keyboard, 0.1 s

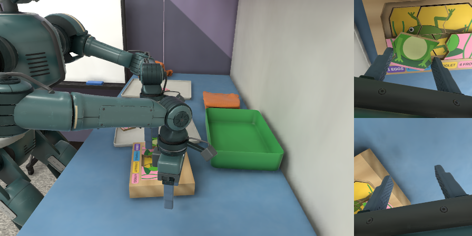R -1 426 500, 0 100 0, -15 0 -99, 72. L -67 404 717, 0 100 -4, -18 -4 -98, 67. Base. Camera 498, 1 42 91, 100 -3 0

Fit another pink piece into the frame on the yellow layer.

R> f1 s1 L> a2 f5 s12 q4 x10
